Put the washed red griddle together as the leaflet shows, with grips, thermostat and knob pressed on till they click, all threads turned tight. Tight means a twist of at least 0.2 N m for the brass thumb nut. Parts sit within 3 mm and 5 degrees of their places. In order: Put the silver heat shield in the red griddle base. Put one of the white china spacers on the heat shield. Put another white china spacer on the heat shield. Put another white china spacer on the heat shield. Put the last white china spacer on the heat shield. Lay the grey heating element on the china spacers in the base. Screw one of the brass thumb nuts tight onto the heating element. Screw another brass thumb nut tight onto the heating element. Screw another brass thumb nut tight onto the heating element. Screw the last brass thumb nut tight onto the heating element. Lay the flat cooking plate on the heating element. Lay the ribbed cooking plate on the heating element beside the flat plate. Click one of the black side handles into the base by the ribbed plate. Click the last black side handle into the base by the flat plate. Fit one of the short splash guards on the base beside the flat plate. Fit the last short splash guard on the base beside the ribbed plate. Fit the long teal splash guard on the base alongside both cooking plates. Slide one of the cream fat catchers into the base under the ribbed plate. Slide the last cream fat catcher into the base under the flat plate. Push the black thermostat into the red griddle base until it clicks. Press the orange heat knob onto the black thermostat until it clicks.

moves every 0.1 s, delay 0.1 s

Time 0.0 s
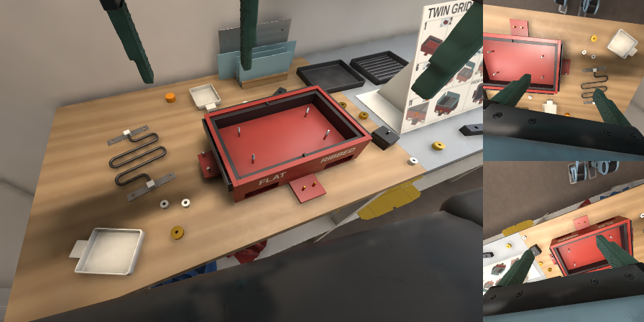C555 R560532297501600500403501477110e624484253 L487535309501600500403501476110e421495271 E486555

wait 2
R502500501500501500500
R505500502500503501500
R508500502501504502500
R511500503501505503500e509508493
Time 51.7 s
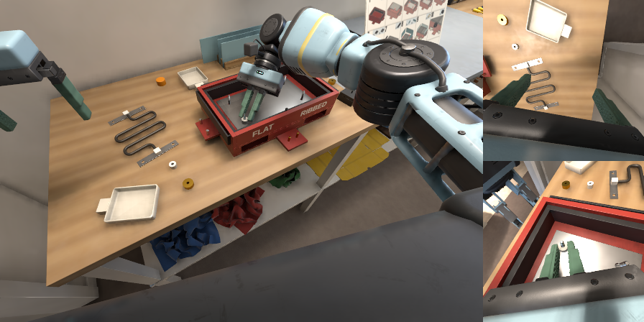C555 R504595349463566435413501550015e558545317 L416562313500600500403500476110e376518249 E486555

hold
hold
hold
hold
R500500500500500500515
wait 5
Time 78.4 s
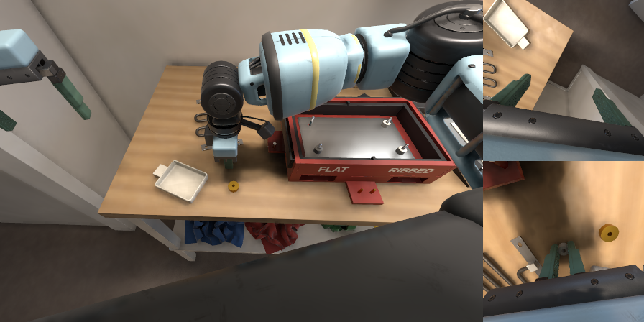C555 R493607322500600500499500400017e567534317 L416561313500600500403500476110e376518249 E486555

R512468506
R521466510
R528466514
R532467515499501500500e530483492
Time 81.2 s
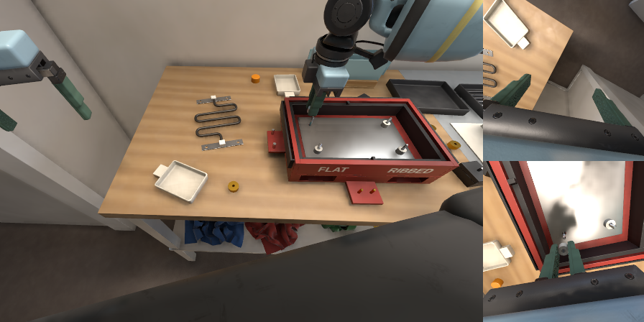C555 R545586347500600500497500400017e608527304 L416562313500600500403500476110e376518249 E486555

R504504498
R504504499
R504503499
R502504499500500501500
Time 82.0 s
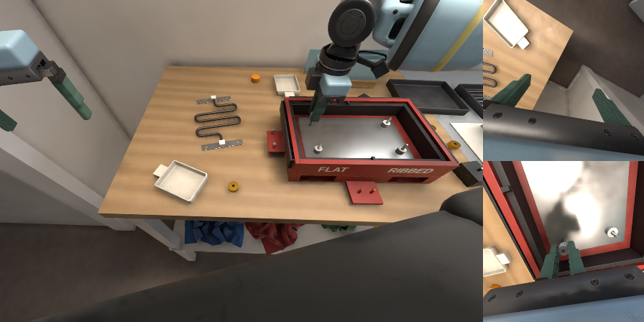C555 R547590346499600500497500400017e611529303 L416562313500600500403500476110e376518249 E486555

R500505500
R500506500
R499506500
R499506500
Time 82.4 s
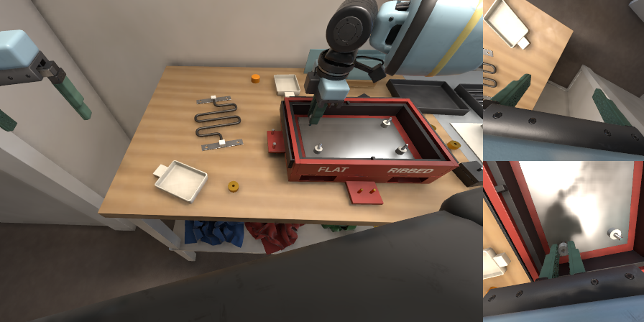C555 R547592346499600500497500400017e611530303 L416562313500600500403500476110e376518249 E486555

R500506500
R500500500
hold
hold
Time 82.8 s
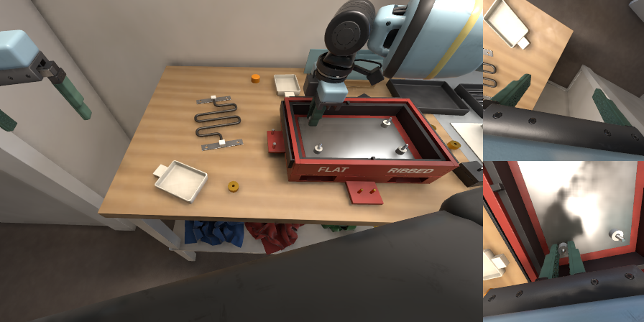C555 R547593346499600500497500400016e611531303 L416562313500600500403500476110e376518249 E486555

hold
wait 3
R500503500
R499505500
R499506500
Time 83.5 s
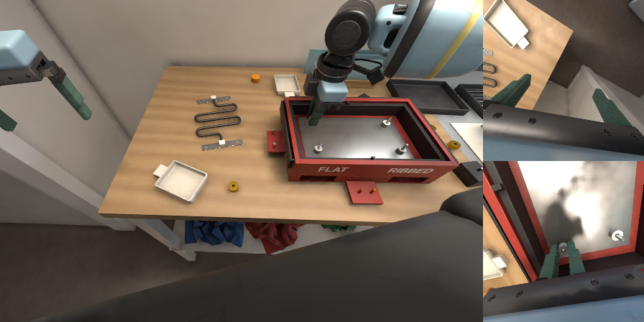C555 R547593346499600500497500400016e611531303 L416562313500600500403500476110e376518249 E486555

R499506500
R499506500
R499506501
R499505501
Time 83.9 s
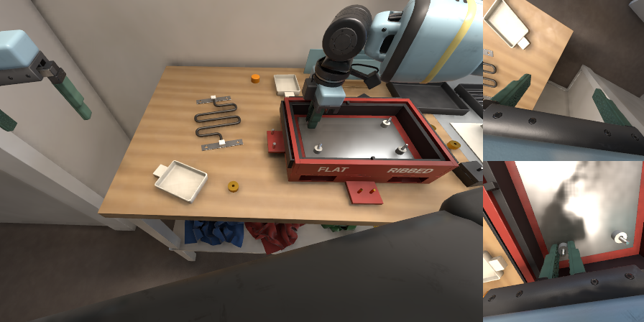C555 R547596346500600500497500400016e611532304 L416562313500600500403500476110e376518249 E486555

hold
R499500500
hold
hold
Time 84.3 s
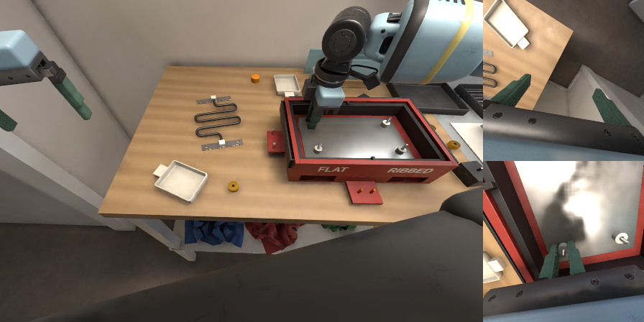C555 R547596346500600500497500400016e611532304 L416562313500600500403500476110e376518249 E486555

hold
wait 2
R499500501500500500514
hold
hold
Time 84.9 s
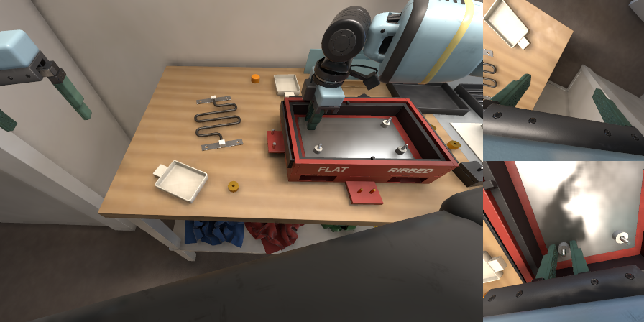C555 R547596346500600500497500400030e610532304 L416562313500600500403500475110e376518249 E486555

hold
R501493499
R501480499
R496468500500499500540
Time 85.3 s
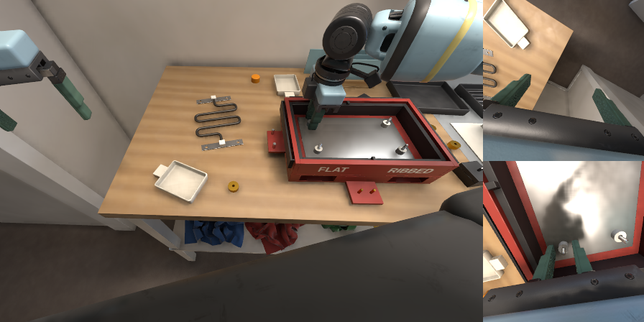C555 R547594346500600500497500400030e611532304 L416562313500600500403500476110e376518249 E486555

R490463502500498500540
R480467504500497500540
R467474506500496500533e470484514
R457483508500495500500e461485517
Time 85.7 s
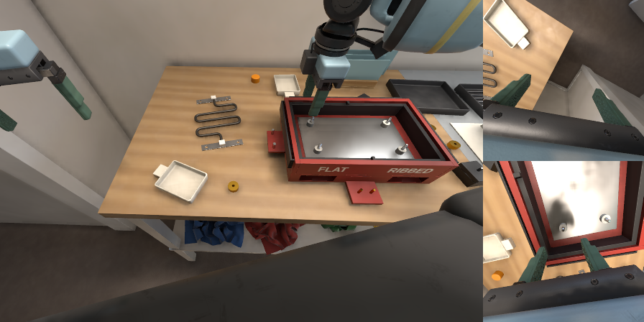C555 R541579348499600500500500400068e607527305 L416562313500600500403500476110e376518249 E486555

R453494509500495499500
R453505510500495499500
R453512511501495500500
R455516512501495501500
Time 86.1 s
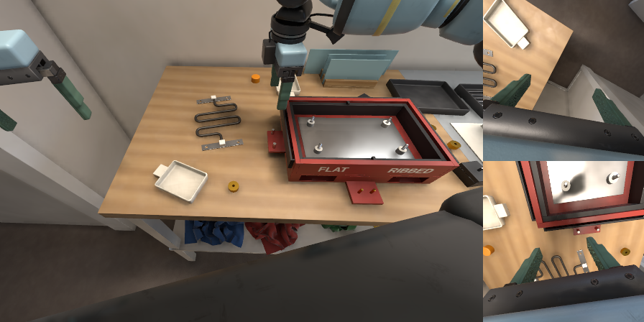C555 R520578352500600500508500400079e589523312 L416561313500600500403500476110e376518249 E486555

R456519512500495501500
R457520512500496500500e455510506
R457521513501496500500e453509503
R457520513501496500500
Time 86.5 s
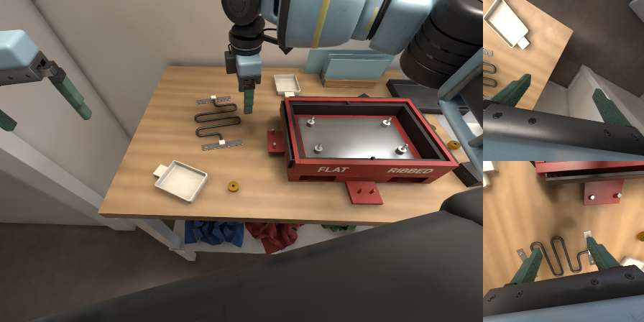C555 R501586357500600500515500401079e569528317 L416562314500600500403500475110e376518249 E486555

R459519512500496500500
R464515511501497500500
R473511508501498500500
R484506505
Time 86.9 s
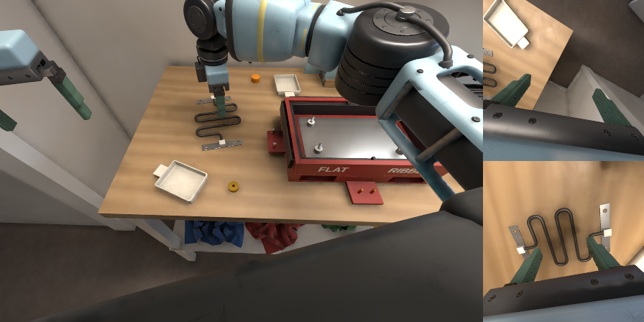C555 R484594362501600500520500402079e546534315 L416562313500600500403500476110e376518249 E486555

R494502502
hold
hold
hold
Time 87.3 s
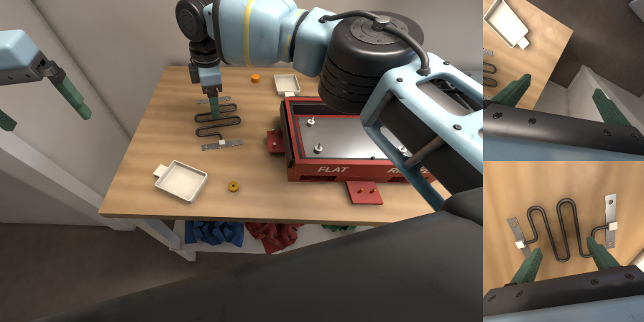C555 R481595363500600500521500402079e540536314 L416561313500600500403500476110e376518249 E486555

hold
R502511500500501501500
R503522500
R503524500
R502519500500501500500
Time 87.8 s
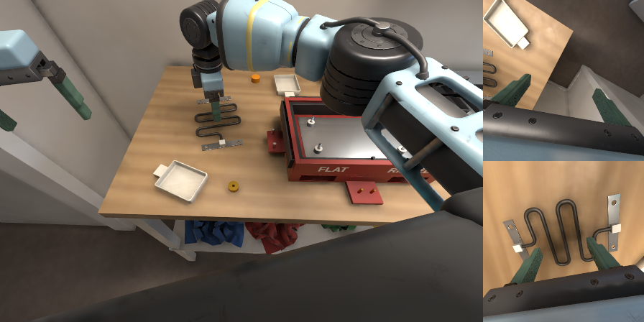C555 R482600363500600500520500402079e542538314 L416562313500600500403500476110e376518249 E486555

R501516500e500505500
R500514500
R500509500
hold
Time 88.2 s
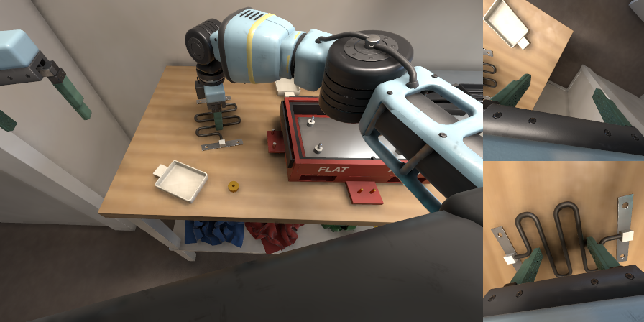C555 R482607363500600500519500402079e542541314 L416561313500600500403500475110e376518249 E486555

R500500500
R500500500500500500460
R500500500500500500460
R500500500500500500460
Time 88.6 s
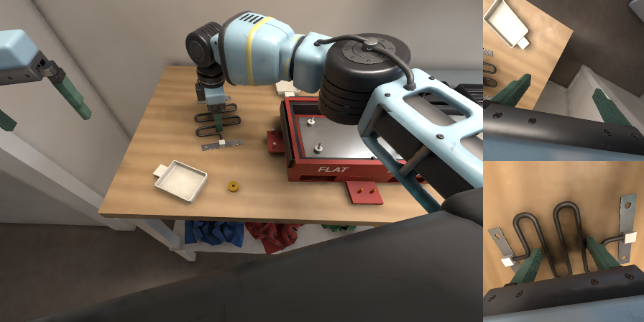C555 R482608363500600500519500402074e542542314 L416561313500600500403500475110e376518249 E486555

R500500500500500500490
R500500500500500500490
R500500500500500500490
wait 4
R500487500500499500500
R502473500500498500500
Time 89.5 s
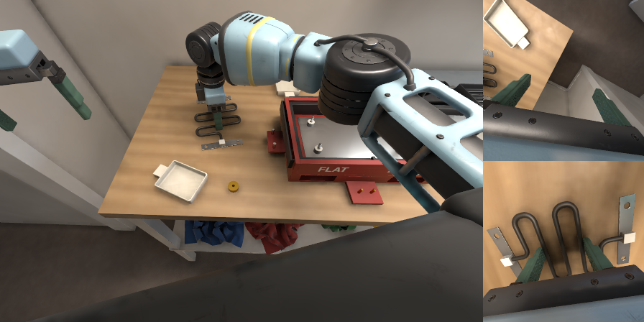C555 R483608362500600500519500402067e542542314 L416561313500600500403500476110e376518249 E486555

R505461501500493500500
R509456500500488500500
R517454499500485500500e521475502
R527458498500483500500e530474503
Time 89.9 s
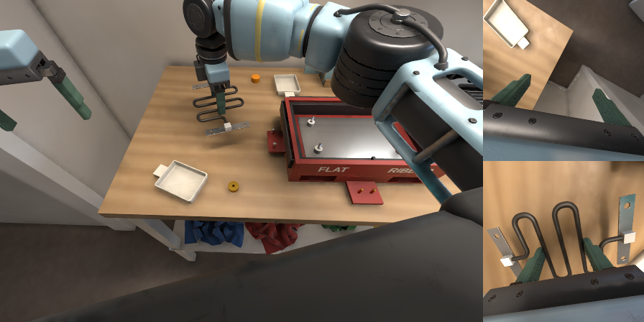C555 R486590363499600500532500405067e545534315 L416561313500600500403500476110e376518249 E486555

R534465497500483500500e538477502
R540471495500483499500
R544478494499483499500
R547482492499483500500
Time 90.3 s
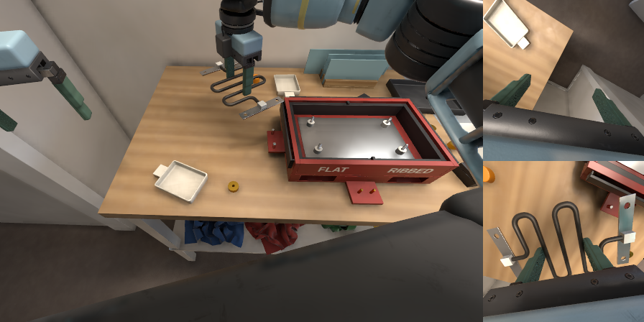C555 R499577362500600501553501415067e561525316 L416562313500600500403500476110e376518249 E486555

R550487491500483500500
R549491490500484500500e549497491
R549494489499484499500e546497488
R549496488499484499500e545501486
